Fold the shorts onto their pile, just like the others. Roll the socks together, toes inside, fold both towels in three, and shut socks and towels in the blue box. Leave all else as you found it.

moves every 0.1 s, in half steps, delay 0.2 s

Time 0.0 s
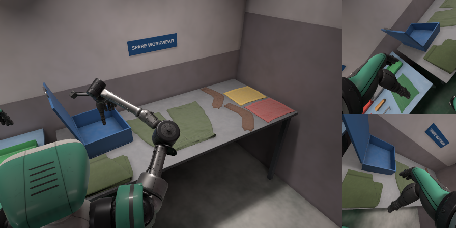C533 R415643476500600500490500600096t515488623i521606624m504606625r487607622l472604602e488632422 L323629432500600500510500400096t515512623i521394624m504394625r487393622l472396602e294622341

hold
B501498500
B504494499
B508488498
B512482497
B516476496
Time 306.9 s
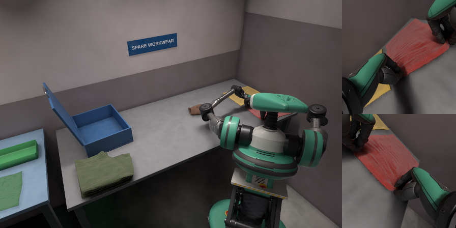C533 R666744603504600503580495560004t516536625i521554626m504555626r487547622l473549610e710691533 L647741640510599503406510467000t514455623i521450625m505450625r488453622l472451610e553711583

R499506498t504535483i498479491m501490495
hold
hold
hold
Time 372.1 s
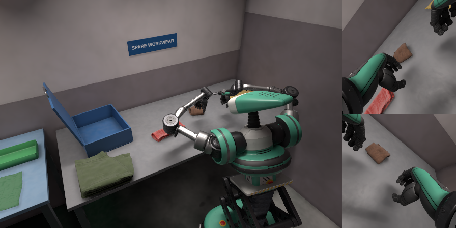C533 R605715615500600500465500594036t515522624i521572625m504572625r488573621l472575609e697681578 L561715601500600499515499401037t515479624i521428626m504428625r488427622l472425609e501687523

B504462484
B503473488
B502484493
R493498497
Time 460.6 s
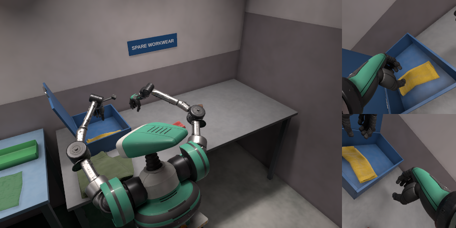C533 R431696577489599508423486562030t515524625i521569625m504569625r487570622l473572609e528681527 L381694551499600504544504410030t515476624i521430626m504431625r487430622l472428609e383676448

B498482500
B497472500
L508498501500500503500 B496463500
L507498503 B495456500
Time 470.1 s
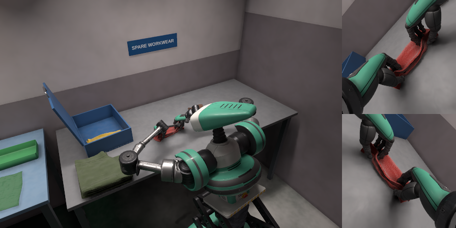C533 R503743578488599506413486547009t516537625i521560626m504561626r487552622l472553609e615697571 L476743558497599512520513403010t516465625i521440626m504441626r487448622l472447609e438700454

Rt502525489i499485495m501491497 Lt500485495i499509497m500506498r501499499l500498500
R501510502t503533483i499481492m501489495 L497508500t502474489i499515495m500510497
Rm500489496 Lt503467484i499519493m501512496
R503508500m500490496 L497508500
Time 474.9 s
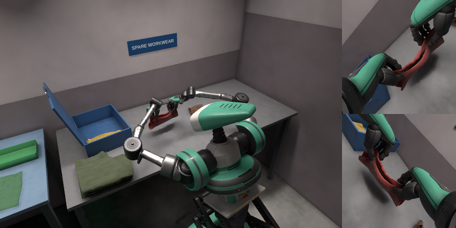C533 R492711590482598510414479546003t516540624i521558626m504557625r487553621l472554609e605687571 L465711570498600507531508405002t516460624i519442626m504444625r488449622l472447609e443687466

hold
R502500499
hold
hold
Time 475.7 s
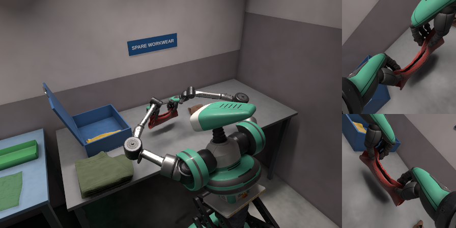C533 R492711590482598510414479546003t516540624i521558626m504557625r487553621l472554609e605687571 L465711570498600507531508405001t515460624i518442626m504445625r488449622l472447609e443687466

R496482501501502502500e496490498 L496482501
R494472502501502502500e495484496 L493472505497498500500
R491466501501502502500e492482496 L490468507
R490464503502504503500 L487464509497498500500
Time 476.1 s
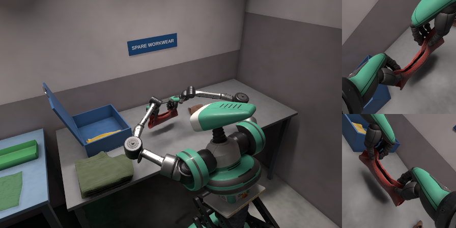C533 R491709590481598510414479547003t516540624i521559626m504557625r487553621l472554609e604685570 L465709570498600506531506405001t515460624i518442626m504445625r488449622l472447609e444686467

R486464505502504503500 L483462510497498500500
R484462509502504503500 L481462511497498500500
R483464507 L481466511e513480515
R481466508501504502500r500499500 L479468512497498500500e515478514
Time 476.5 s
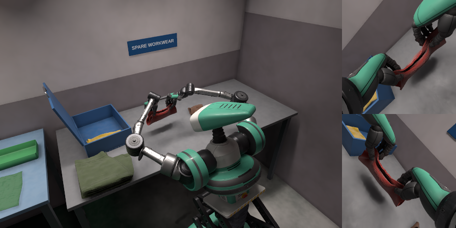C533 R488701591479597512416476549003t516540624i521559626m504557625r487553621l472554609e601682570 L461701572499600504532504405001t515460624i518442626m504445625r488449622l472447609e447683470

R480470510501504502500 L476468515
R477474512501504502500 L474474516
R473474514501504502500 L471474518500500500500
R472474515502504503500 L468476518
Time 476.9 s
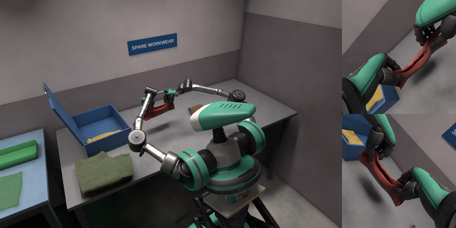C533 R485696593479597513417475550003t516540624i521559626m504557625r487552621l472554609e596679568 L457696575499600502533503406001t515460624i518442626m504445625r488449622l472447609e449679473

R470476517501504502500 L467476519
R472480515501504502500 L470480519500500500500
R473482514 L471484518
R478488513501502502500 L476488515498500501500
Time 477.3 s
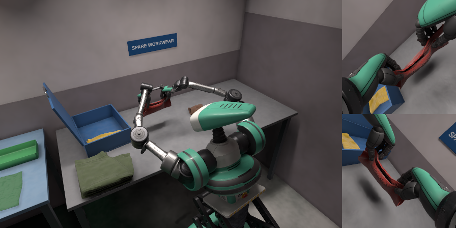C533 R479691596478597514419474552003t516540624i521559626m504558625r487552621l472554609e588677567 L451691579499600502533502406001t515460624i518442626m504445625r488449622l472447609e453678478

R483490510500502500500 L481490511
R491494504 L489494505
hold
R500500500
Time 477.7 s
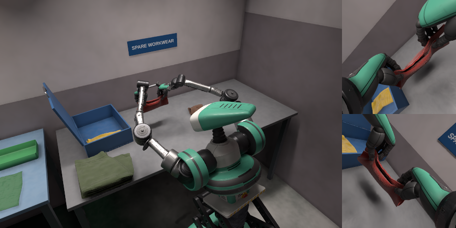C533 R474689599478597514420474554003t516540624i521559626m504558625r487552621l472554609e584676565 L446689582499600501532501405001t515460624i518442626m504445625r488449622l472447609e456677481

hold
hold
hold
hold
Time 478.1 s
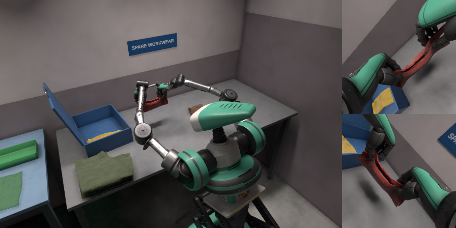C533 R474689599478597514420474554003t516540624i521559626m504558625r487552621l472554609e583677565 L446689582499600501532502405001t515460624i518442626m504445625r488449622l472447609e456677481

B500503500
B501510500
B502522500
B504533500
B505544500
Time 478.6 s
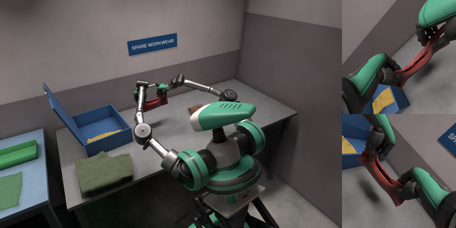C533 R472689598478596514420474554003t516540624i521559626m504558625r487552621l472554609e580677563 L444689580499600501532502405001t515460624i518442626m504445625r488449622l472447609e453677479

B506552500
B506559500
B507565500
B507569500
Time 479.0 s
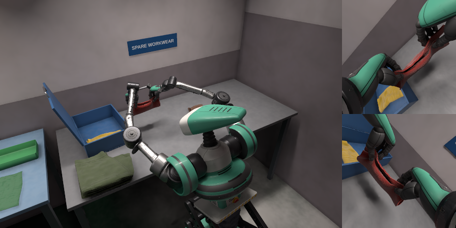C533 R456689590478597514420474554003t516540624i521559626m504558625r487552621l472554609e562677554 L427689572499600501533502405001t515460624i518442626m504445625r488449622l472447609e435677470

B507572500
B507572500
B508571500
B508567500
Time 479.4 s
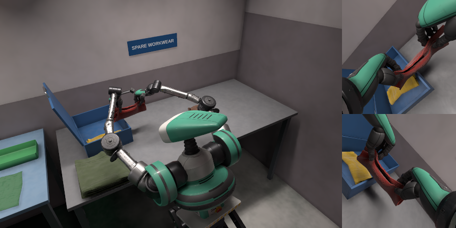C533 R427689575478597514420474554003t516540624i521559626m504558625r487552621l472554609e537677541 L399689557499600501533502405001t515460624i518442626m504445625r488449622l472447609e409677457

B507562500
B506555500
B505547500
B504537500
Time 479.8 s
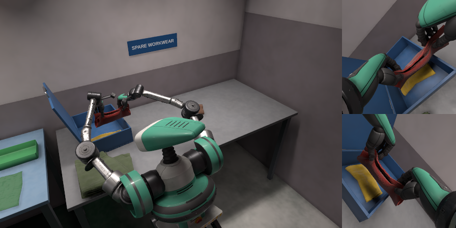C533 R406689564478597514420474554003t516540624i521559626m504558625r487552621l472554609e514677529 L378689547499600501533502405001t515460624i518442626m504445625r488449622l472447609e386677445

B502527500
B501516500
hold
hold
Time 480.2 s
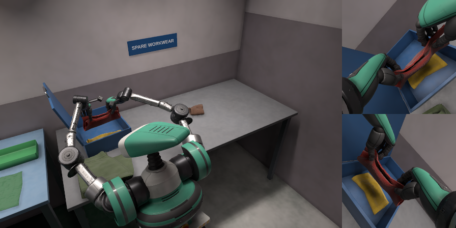C533 R393689557479597514420474554003t516540624i521559626m504558625r487552621l472554609e503677523 L365689540499600502533502405001t515460624i518442626m504445625r488449622l472447609e375677439

hold
hold
hold
hold
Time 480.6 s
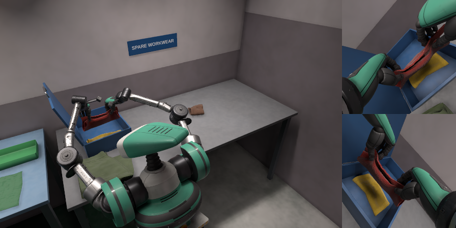C533 R394689558478597514420474554003t516540624i521559626m504558625r487552621l472554609e503677523 L366689540499600501532502405001t515460624i518442626m504445625r488449622l472447609e375677440

hold
hold
R501502502 L501502502
R498506504 L500506503
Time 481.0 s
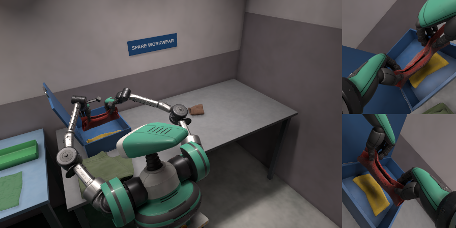C533 R393689557478597514420474554003t516540624i521559626m504558625r487552621l472554609e503677523 L365689540499600501533502405001t515460624i518442626m504445625r488449622l472447609e375677439

R496508505 L498508504
R496508505501500502500 L496510505
R498508504 L496510505503500500500
R499510506 L496510505
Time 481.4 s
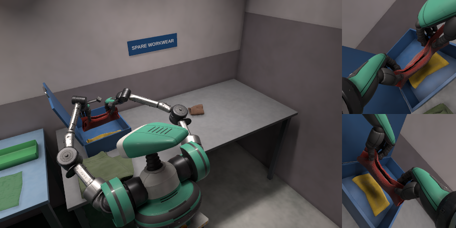C533 R393691558478596514420474554003t516540624i521559626m504558625r487552621l472554609e502677524 L365690541499600501533502405001t515460624i518442626m504445625r488449622l472447609e375678440

R499510506 L498508504
R496510505501500502500 L498508504
R496508505 L499508506
R496508505 L496510505501500502500
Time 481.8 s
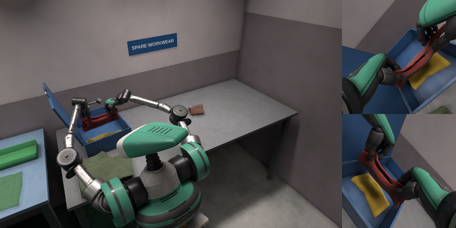C533 R392692559478596515420473553003t516540624i521559626m504558625r487552621l472554609e503679524 L364692542499600503532503405001t515460624i518442626m504445625r488449622l472447609e375679440

R499508506i499481492 L496510505
R498510504 L496510505
R498508504501500502500 L496508505
R496508505 L498508504
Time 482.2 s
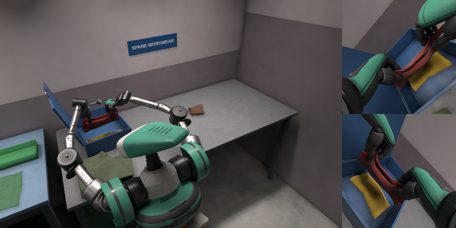C533 R392695561477596515420472553003t516540624i521559626m504558625r487552621l472554609e502680524 L363695543498600503532504405001t515460624i518442626m504445625r488449622l472447609e375680440

R497508507 L498508504503500500500
R497510507 L498508504
R498510504501500502500 L496508505
R498510504 L496510505
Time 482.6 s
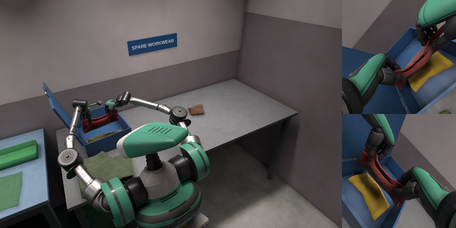C533 R391696562476596515420472553003t516540624i521559626m504558625r487552621l472554609e502681525 L363696544498600504532504406001t515460624i518442626m504445625r488449622l472447609e374681441

R499508506 L497510507
R497508507 L498510504
R496508505 L498508504501500502500
R496510505501500502500 L496508505
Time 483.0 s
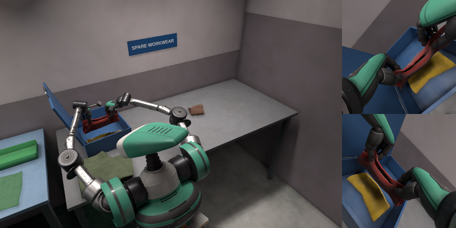C533 R390699563476596516420471553003t516540624i521559626m504558625r487552621l472554609e502682525 L362698546498600504532505406001t515460624i518442626m504445625r488449622l472447609e375682441

R496510505 L496508505503498500500
R499510506 L498510504
R499508506 L498510504
R496508505501500502500 L496508505
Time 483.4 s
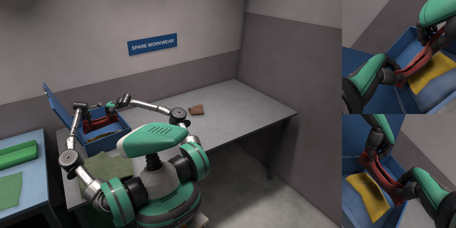C533 R390701564475595516421470553003t516540624i521559626m504558625r487552621l472554609e501683525 L361701547498600505533506406001t515460624i518442626m504445625r488449622l472447609e374683441

R496508505 L497508507
R496510505 L497510507501500502500
R498508504 L498510504
R498508504 L498508504
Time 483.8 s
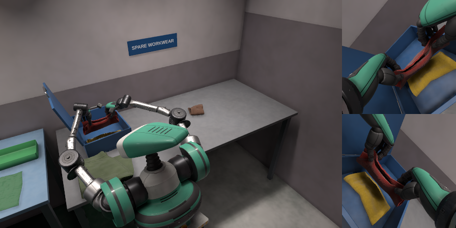C533 R389703566474595517421469553003t516540624i521559626m504558625r487552621l472554609e501684525 L361703548498600506533506406001t515460624i518442626m504445625r488449622l472447609e375684442

R498508504501500502500 L496508505502500499500
R496510505 L496508505
R497510507 L496510505
R496508505 L499508506501500502500
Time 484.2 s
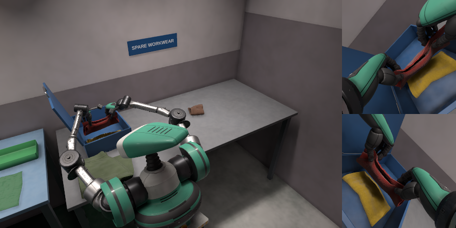C533 R388705567474595517421469553003t516540624i521559626m504558625r487552621l472554609e501685526 L360705549498600506533507406001t515460624i518442626m504445625r488449622l472447609e375685443

R498508504501500502500 L499510506
R498508504 L498508504
R497508507 L496510505
R497508507 L496508505503500500500
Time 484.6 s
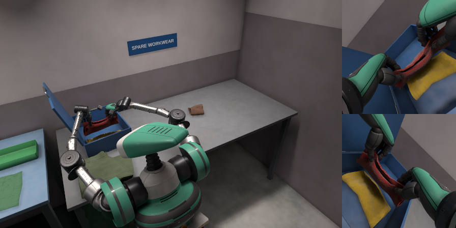C533 R387707568473595517421468552003t516541624i521559626m504558625r487552621l472554609e500686526 L359707550497600507533508406001t515460624i518442626m504445625r488449622l472447609e375686443

R496510505501500502500 L496508505
R498510504 L495508503
R498510504 L498508504
R497508507 L496510505
